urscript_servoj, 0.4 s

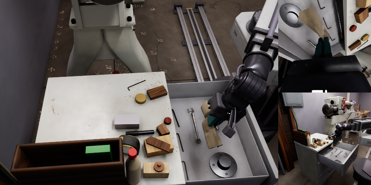R joints -58 24 24 -18 -82 -22, 350 369 681, 33 -5 -94, 93 -16 33, 3. Torso joints 384. Base. Camera 620 808 1383, -5 -63 -77, -100 7 0
servoj([-1.0042, 0.024, 0.024, -0.3084, -1.4351, -0.3775])
rq_move(247)
set_torso([0.384])
set_base([0.000, 0.000, 0.0000])

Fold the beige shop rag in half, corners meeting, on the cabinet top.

servoj([-0.9989, 0.024, 0.024, -0.2952, -1.4389, -0.3842])
rq_move(255)
set_torso([0.432])
